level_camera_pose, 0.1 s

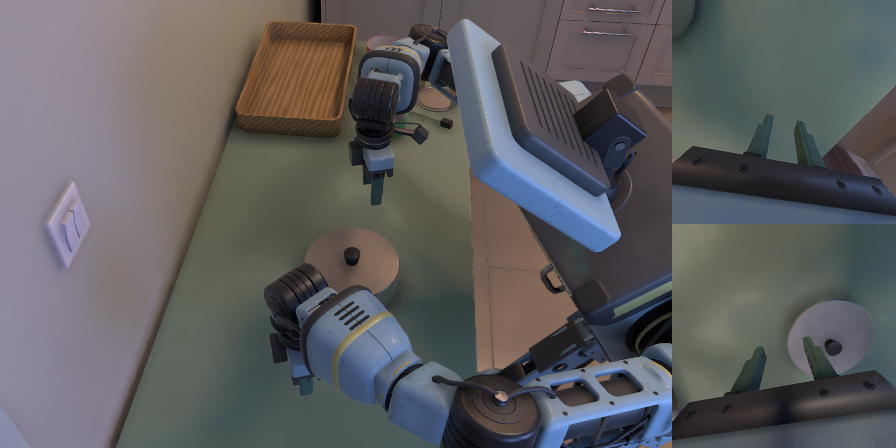R 66 889 972, 0 100 -1, 21 -1 -98, 52. L -56 929 574, 0 100 0, 22 0 -97, 30. Base. Camera 1049, 0 71 70, 100 1 0
R516722493500600499521499402052 L486732394500600500522500403030 B500500500

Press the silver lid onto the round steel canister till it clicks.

done
